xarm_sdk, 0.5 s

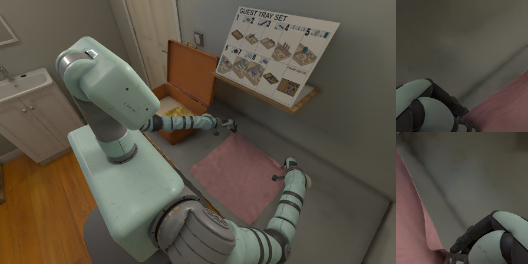R 620 -180 39, 32 19 -93, 81 46 37, 0, tips 13 36 103, 17 47 106, 4 43 104. L 622 158 38, 35 -36 -87, -88 19 -43, 0, tips 12 -33 106, 18 -43 106, 6 -42 106. Base. Camera 4 -319 836, 41 56 -72, 76 -64 -7
right.set_servo_cartesian([620.4, -180.5, 39.4, 158.0, -0.4, 119.8])
right.set_gripper_position(0)
right.move_thumb(13.0, 36.0, 103.1)
right.move_index(17.2, 46.9, 105.6)
right.move_middle(3.8, 43.0, 104.2)
left.set_servo_cartesian([621.7, 158.2, 38.2, -153.5, -14.4, -109.1])
left.set_gripper_position(0)
left.move_thumb(11.5, -33.3, 106.0)
left.move_index(17.5, -43.1, 105.7)
left.move_middle(6.0, -42.1, 106.4)
base.move(0.0, 0.0, 0.0)

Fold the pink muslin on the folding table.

right.set_servo_cartesian([618.1, -180.1, 41.2, 157.9, -0.3, 119.8])
right.move_thumb(14.8, 50.6, 96.6)
right.move_index(16.9, 34.7, 100.3)
right.move_middle(3.5, 39.4, 102.3)
left.set_servo_cartesian([619.1, 158.0, 40.0, -153.4, -14.3, -109.1])
left.move_thumb(15.0, -58.9, 96.0)
left.move_index(16.3, -27.3, 98.4)
left.move_middle(4.4, -33.0, 101.2)
base.move(-0.5, -0.1, 0.0)
